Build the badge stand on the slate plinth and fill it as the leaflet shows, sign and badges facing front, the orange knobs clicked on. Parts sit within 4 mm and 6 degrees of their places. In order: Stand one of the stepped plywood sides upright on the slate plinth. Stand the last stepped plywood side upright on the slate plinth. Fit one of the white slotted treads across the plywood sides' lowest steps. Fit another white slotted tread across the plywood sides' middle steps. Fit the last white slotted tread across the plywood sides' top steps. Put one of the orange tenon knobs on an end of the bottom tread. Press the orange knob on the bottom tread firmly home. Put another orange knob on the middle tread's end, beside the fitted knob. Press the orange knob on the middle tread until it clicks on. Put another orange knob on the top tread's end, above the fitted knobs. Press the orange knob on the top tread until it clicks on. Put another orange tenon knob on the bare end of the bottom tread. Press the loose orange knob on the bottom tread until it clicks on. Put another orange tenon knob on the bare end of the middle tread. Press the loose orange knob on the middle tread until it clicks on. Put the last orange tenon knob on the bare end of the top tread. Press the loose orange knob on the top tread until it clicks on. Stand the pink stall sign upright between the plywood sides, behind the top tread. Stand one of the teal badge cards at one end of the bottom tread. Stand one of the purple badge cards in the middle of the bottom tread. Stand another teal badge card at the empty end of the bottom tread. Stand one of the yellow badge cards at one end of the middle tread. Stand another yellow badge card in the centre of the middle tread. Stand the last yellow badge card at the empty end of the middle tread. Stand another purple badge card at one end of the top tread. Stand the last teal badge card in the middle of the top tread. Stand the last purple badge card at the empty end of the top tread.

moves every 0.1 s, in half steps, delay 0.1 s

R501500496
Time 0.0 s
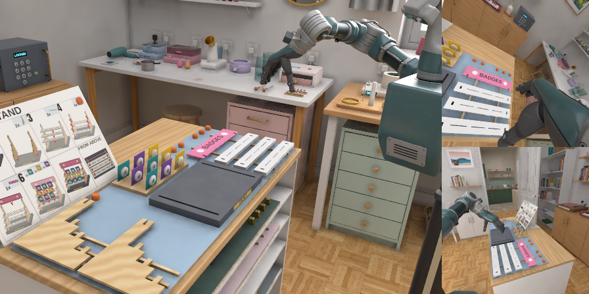C523 R549589577500600500429500571096t515488623i521606624m504606625r487607622l472604602e628554616

hold
Ri501500500r500489501l500498501
Ri502500500m501500500r500458494l502476507
Rm502500500r502436467l506446496
Rm502500500r503448447l507438468
Ri501500500r502475456l504461454
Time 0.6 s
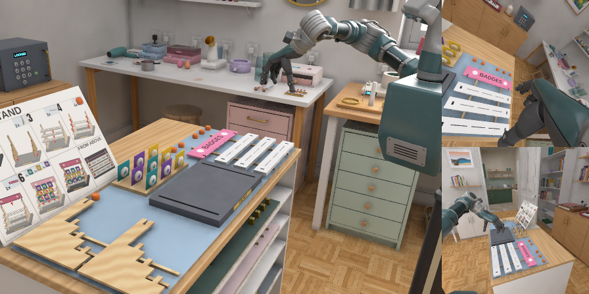C523 R549589577500600500429500571096t515488623i523605624m505606625r488551604l476564606e628554616

Rl502488462
Rl500500484
Rr500501495l501500495
B500502500
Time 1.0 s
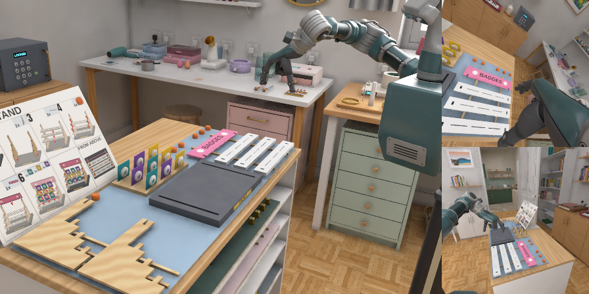C523 R549589577500600500429500571096t515488623i524605624m506606625r490539570l478538562e628554616

B499505501
Rl500501499 B498511503
B497517505
B497523505
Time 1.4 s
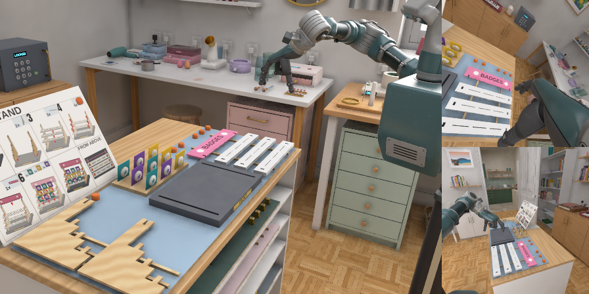C523 R547589574500600500429500570096t515488623i524605624m506606625r490540567l479539560e624554612

B496529506
B495534508
B494538509
B493542510
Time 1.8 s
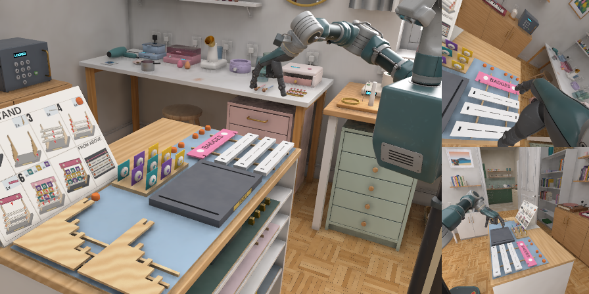C523 R538589561500600500427500569096t515488623i524605624m506606625r490540566l479539560e613554600

R500498498 B492546511
B492551512
B492555513
B491558513
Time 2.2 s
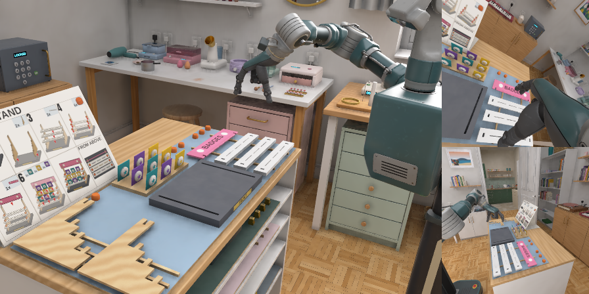C523 R524589540500600500425500566096t515488623i524605624m506606625r490540566l479539560e597554580

B490561514
B490563515
B489565516
B489567516
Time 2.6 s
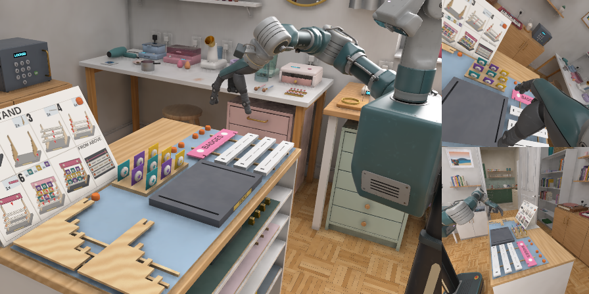C523 R506589512500600500422500563096t515488623i524605624m506606625r490540566l479539560e577554555

B489569516
B489570516
B489570517
B488570517
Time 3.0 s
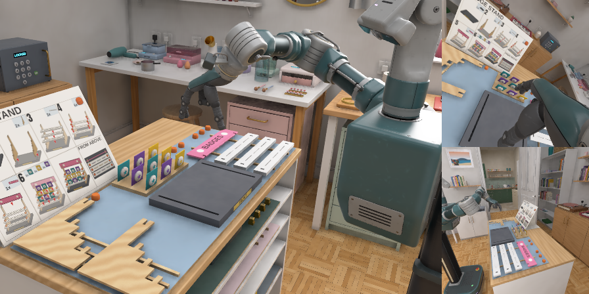C523 R488589480500600500419500559096t515488623i524605624m506606625r490540566l479539560e557554527

B488569516
B489568516
B489567516
B489566515
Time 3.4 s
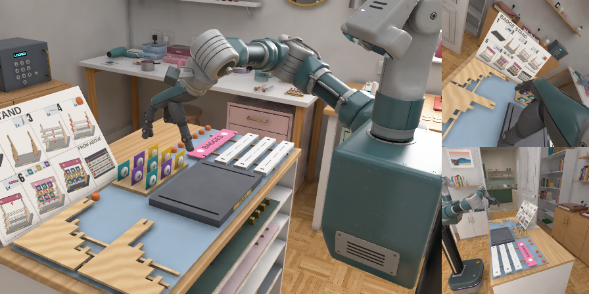C523 R472589447500600500416500555096t515488623i524605624m506606625r490540566l479539560e539554497

B490563514
B491560514
B491557514
B491554513
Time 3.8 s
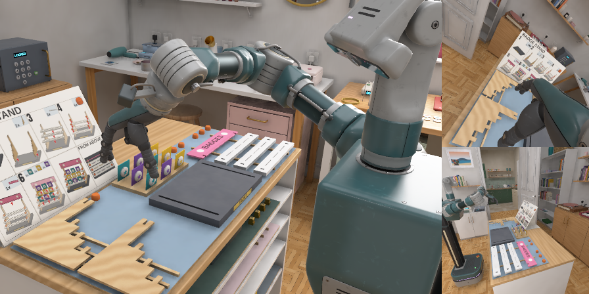C523 R459589417500600500414500551096t515488623i524605624m506606625r490540566l479539560e523554471

B492550512
B493545510
B494541509
B495536509
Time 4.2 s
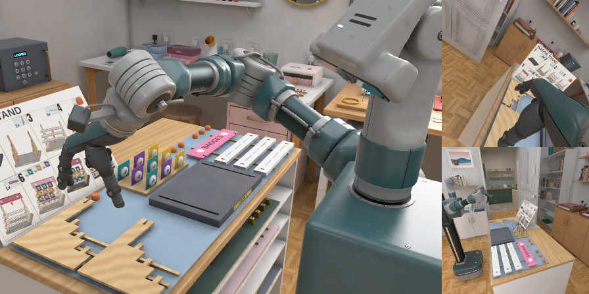C523 R449589392500600500412500548096t515488623i524605624m506606625r490540566l479539560e513554450

B495532508
B496527506
B497521505
B498515504
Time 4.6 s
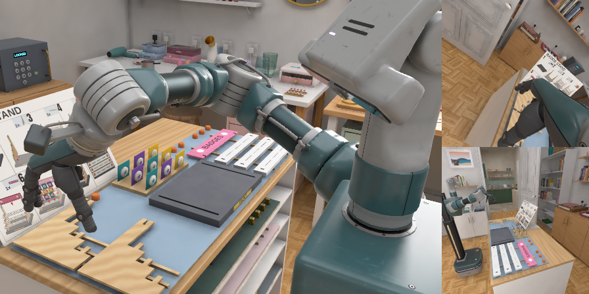C523 R444589377500600500411500546096t515488623i524605624m506606625r490540566l479539560e506554437

B498510502
hold
hold
hold
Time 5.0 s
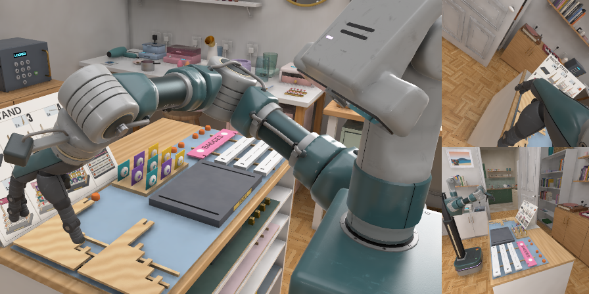C523 R442589373500600500411500545096t515488623i524605624m506606625r490540566l479539560e505554435

hold
hold
hold
hold
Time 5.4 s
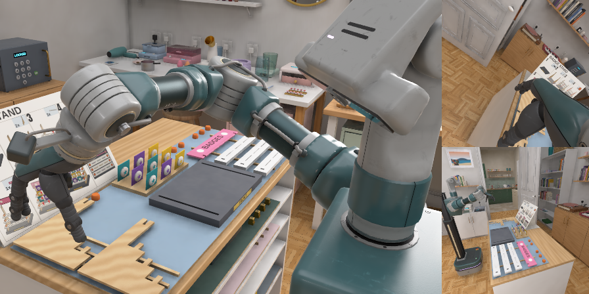C523 R443589374500600500411500545096t515488623i524605624m506606625r490540566l479539560e505554435

R501502494498500500500
R504506491492502498500e503502505
R506510485484504496500e506502508
R507512479477506495500e508504510
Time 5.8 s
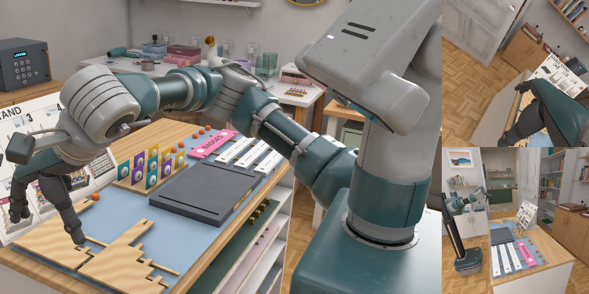C523 R443590373501600495411503546096t515488623i524605624m506606625r490540566l479539560e506554435

R508516473469508491500e509506512
R512518466461510489500e511506515
R515516460454514487500e514508518
R517510455446520484500e516510520
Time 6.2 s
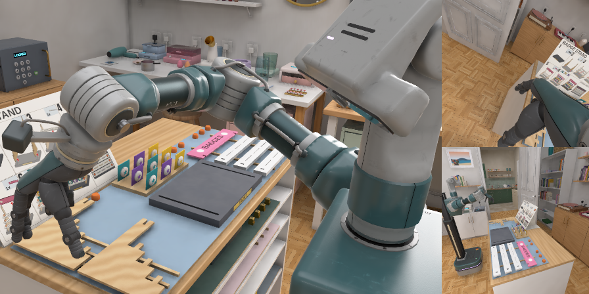C523 R445593366507595470416522549096t515488623i524605624m506606625r490540566l479539560e508555438

R518502451439524480500e518510521
R516494448434530475500e519510523
R514482450427536471500e523514526
R506468454422542466500e525514526
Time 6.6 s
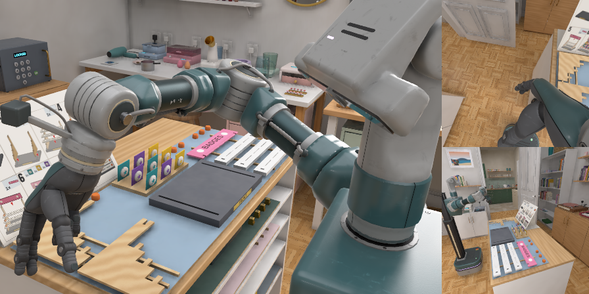C523 R449592354511569429433558546096t515488623i524605624m506606625r490540566l479539560e512557443

R498456463417548458500e527516527
R488442473414554454500e531514528
R476434490411560449500e533516528
R460428511407564442500e533520528
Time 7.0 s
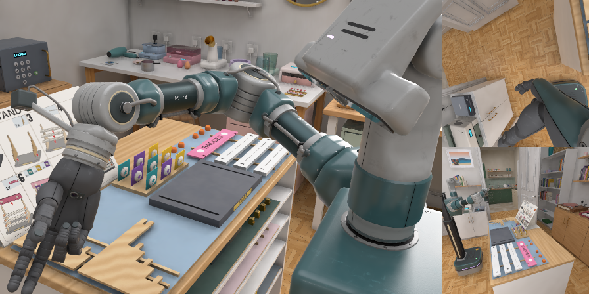C523 R447580346490513401471594515096t515488623i524605624m506606625r490540566l479539560e519559448

R447428535404566437500e533518526
R435434561402566434500e535520527
R428448588401568432500e535520525
R427466612399568430500e539520525
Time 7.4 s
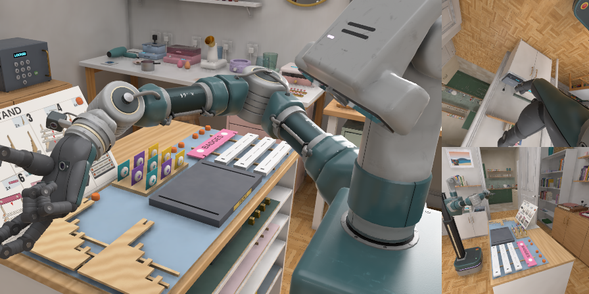C523 R432563357437466430510586450096t515488623i524605624m506606625r490540566l479539560e526562454

R431488632397568431500e540518524
R440514646397570431500
R452540655396570433500
R470560657397570437500
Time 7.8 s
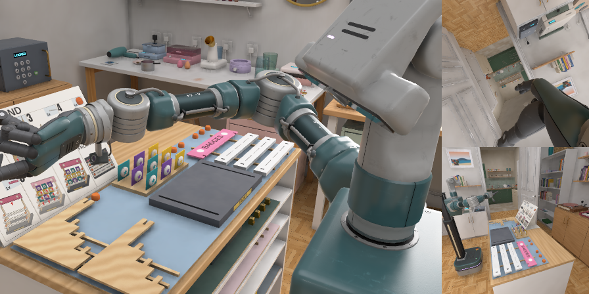C523 R416563390401483498498520402096t515488623i524605624m506606625r490540566l479539560e534566458

R489580654401570440500
R510594644406570444500e540514515
R530604630411570449500e538510513
R546606611417568452500e535508510
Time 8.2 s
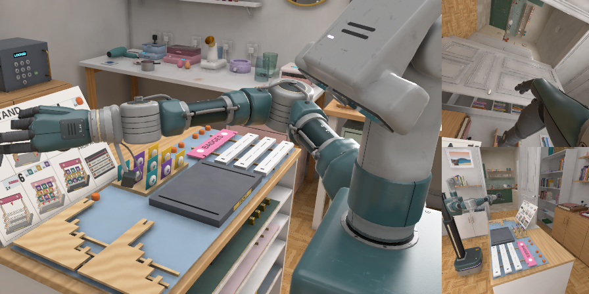C523 R415584425419542540444464425096t515488623i524605624m506606625r490540566l479539560e543569462

R557606593422566455500e533510510
R565600576431564460500e527508506
R570594559439560461500e527508506
R574582544446556465500e525510506
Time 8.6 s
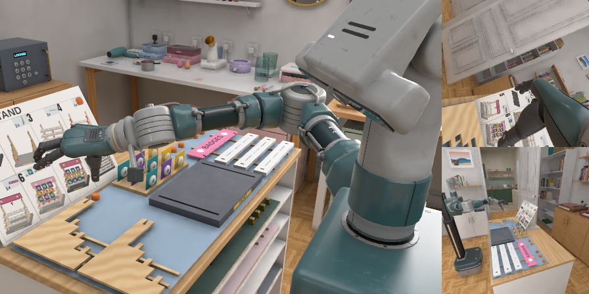C523 R429609445460585533408462485096t515488623i524605624m506606625r490540566l479539560e549571463

R571570531456550469500e521508505
R565560519463544473500e519508504
R558550513469538474500e514502501
R548538507476530480500
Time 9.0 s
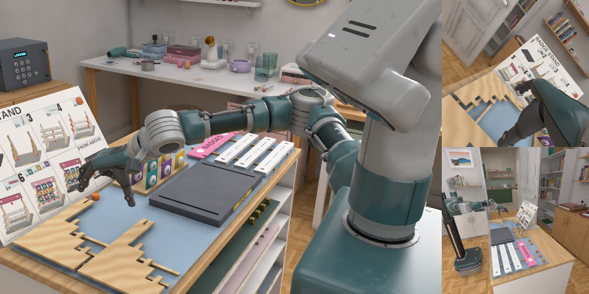C523 R446625451489599511405486529096t515488623i524605624m506606625r490540566l479539560e554573464

R536526504483522486500
R526516502488516489500
R515508499494508492500
hold
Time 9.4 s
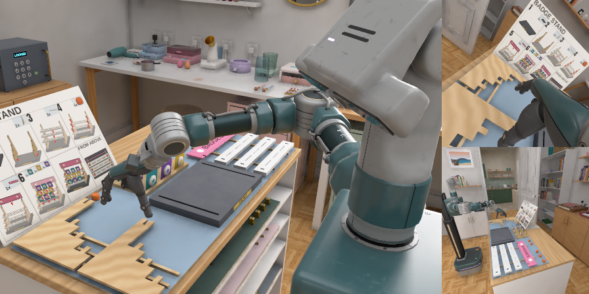C523 R453630452500600500411500545096t515488623i524605624m506606625r490540566l479539560e556573464

R501498496500500500500
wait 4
R501498496
hold
hold
Ri500498501
Rt500506501i500491501m500494500
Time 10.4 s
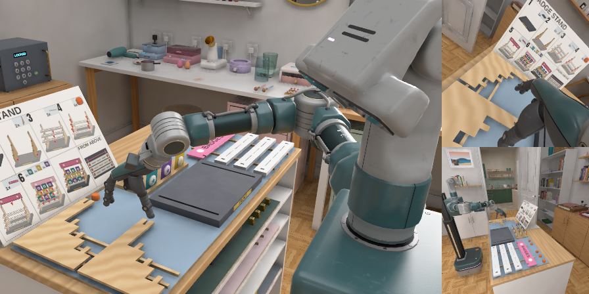C523 R454630452501600499411501545096t515488623i524605624m506606625r490540566l479539560e556573464

R501498496t500511501i500486501m500488500
R501496496t500511501i500488500m500488500
Rt500513500i500490499m500488500
Rt500513500i500489500m500488500
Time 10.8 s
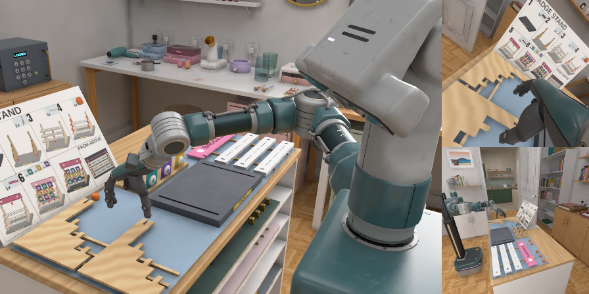C523 R454630452501600499411501545079t515499624i524591625m506595625r490540566l479539560e556573464

Rt500513500i500495500m500488500
Rt500506500i500494500m500495500
Rt500504500m500495500
Rt500504500i500496500m500498500r500500499
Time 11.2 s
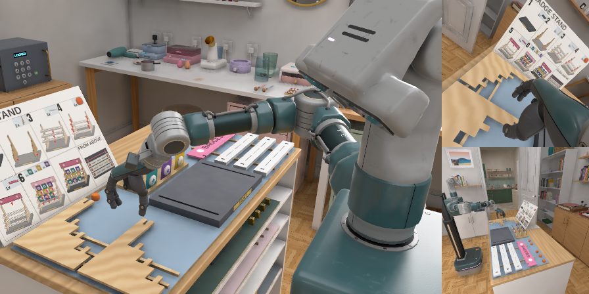C523 R454630452501600499411501545056t515511624i524582625m506583625r490540566l479539560e556573464

Rt501516498i499492499m500492498r500500497l500500498
Rt500502500i500498500m500498500r500500499l501500500
Rt500497500i500502500m500501500r500500501
R500512498m500503501l500500501
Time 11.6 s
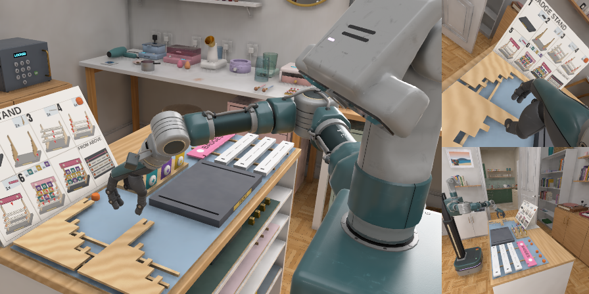C523 R454630452501600499411501545043t515520624i523577625m506578625r490540565l479539559e556573464

R500532498
R501548496
R503554497
R503546497
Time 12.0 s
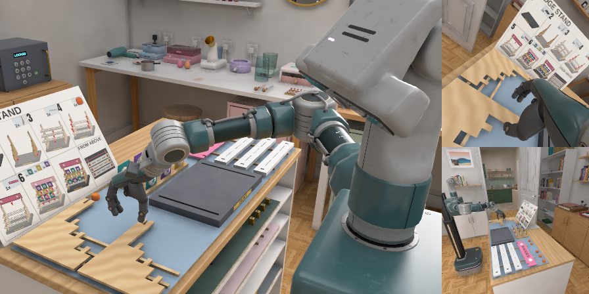C523 R454638452501600499411501545051t515514624i523580625m506580625r490540566l478539560e555577465

R502532498502500500500
R500516498
R501506496
hold
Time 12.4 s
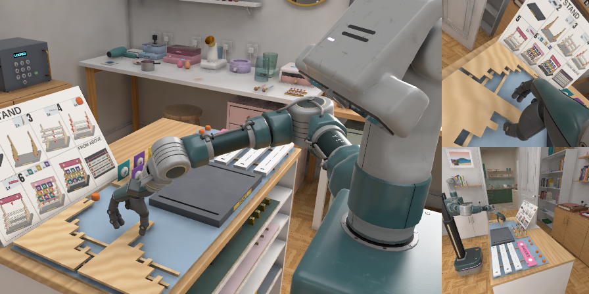C523 R454644452501600500411501545052t515514624i523580625m506580625r490540566l478539560e554579465

hold
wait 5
R498504498
R498510500
R498518500
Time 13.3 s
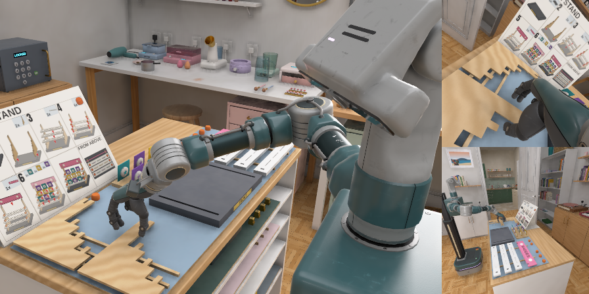C523 R453645452501600500411501545052t515514624i523580625m506580625r490540566l478539560e554579465

R498524498500502498500t500504500i500497500m500497500e492504500
R500522498t500505500i500498500m500498500
R500514498500500500500t501517498i500492500m500493499r500500498l501500498
Rt500501500i501500500m500499500r500500499l501500500
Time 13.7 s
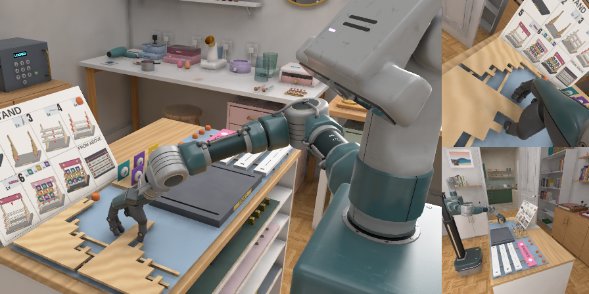C523 R453650452502600500411502545042t515520624i523577625m506577625r490540566l478539559e552580465

R500500498t500510499i500494500m500494499r500500499l501500499
Rt499498501i500498500m500498500r500500501l500500501
Rt500505500i500492500m500493500
Rt500496501i500489500m500499501
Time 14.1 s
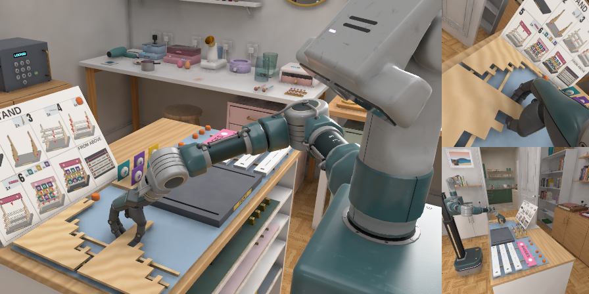C523 R453650452502600500411502545034t515524624i524572625m506573625r490540566l479539559e552580465

Rt500499500i500494500m500501500
Rt501514497i499497499m500496499r500500499l500500499
Rt503531490i498493497m500488496r500500497l500500497
Rt504540484i498486495m500483494l501500497
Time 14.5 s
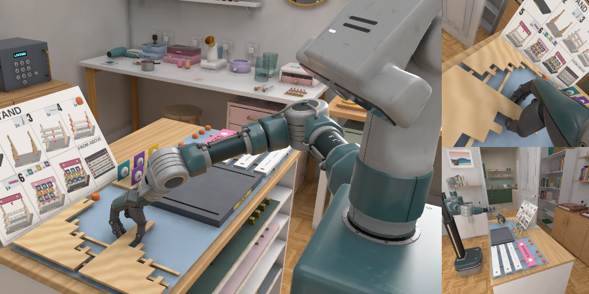C523 R453650452502600500411502545030t515526624i524571625m506571625r490540565l478539558e552580465

Rt504535486i498483495r500500497
Ri498480494m499482493r500500497l501501498
Rt504534486l501501498
Rr500500497l500500498
Rt504535485r500500497l500500498
R501494496502500498500
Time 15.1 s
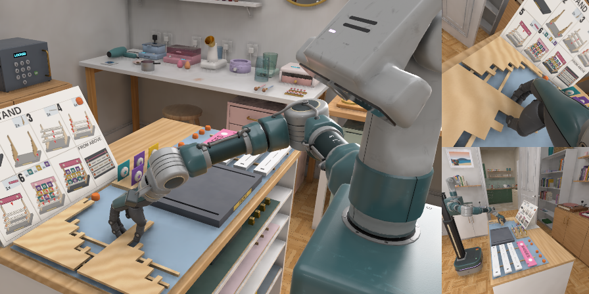C523 R453650452501600500411501545029t515527624i523570625m506571625r490540560l479540554e552580465

R499488496507500497500r500501497l500501498
R497478493514500493500
R496468491521500490500
R495460487526500485500r500501499l500501499
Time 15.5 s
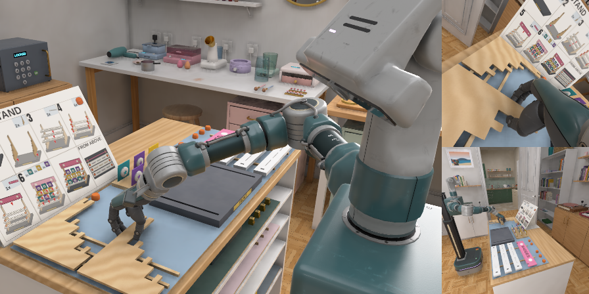C523 R453647452505600507411501545029t515527624i523571625m506571625r490541557l478541552e549578464

R491456484531500482500
R490454479533500483500
R489454477535500483500r499502499
R489456475535500483500e434462473
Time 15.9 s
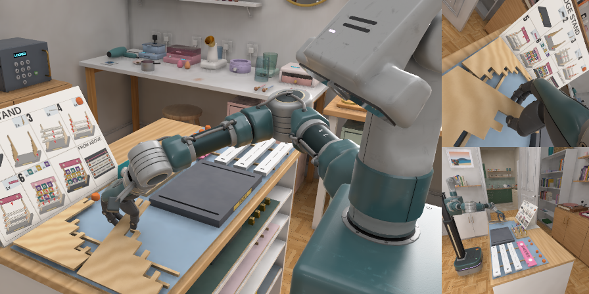C523 R451637450516594530411501546029t515527624i523571625m506571625r490541557l478542551e537572460

R488458473533500483500
R484458470533500483500
R485462468533500483500
R485460468533498483500
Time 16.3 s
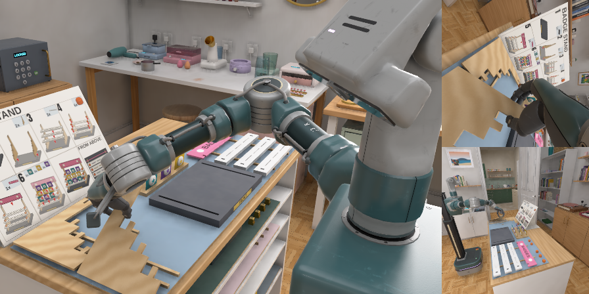C523 R449628445527581552411501546029t516527624i523571625m506571624r490543556l478542551e523565453

R486458470533498483500
R489458475530500484500
R492460482528500486500
R496466491519500488500e474478471
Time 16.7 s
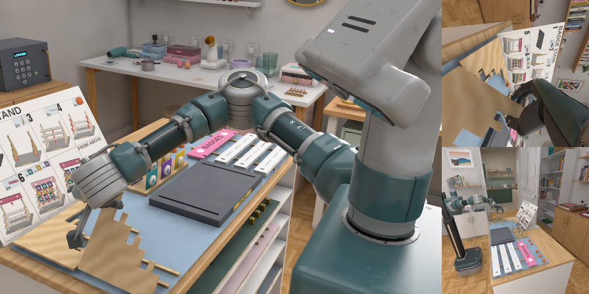C523 R446618440536563569411501545029t516527624i523571625m506570624r490543556l478542551e512560444

R502472500512500492500t502535485m500483494
R513472524507500495500
R524472547507500495500
R533472569508500494500
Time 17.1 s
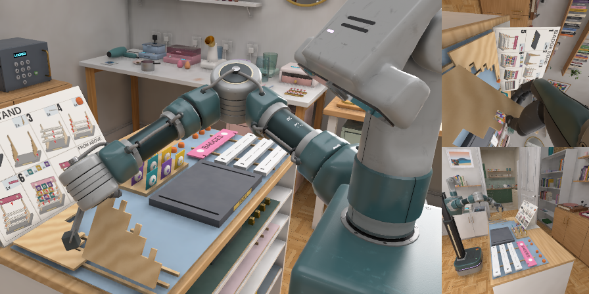C523 R448612444539554575411501545029t516527624i523571625m506570624r490543556l478542551e514556445

R538474583510500492500e558484534
R543478590512500492500e560486532
R545484590512498492500e564494533
R544490592514498491500e561502530
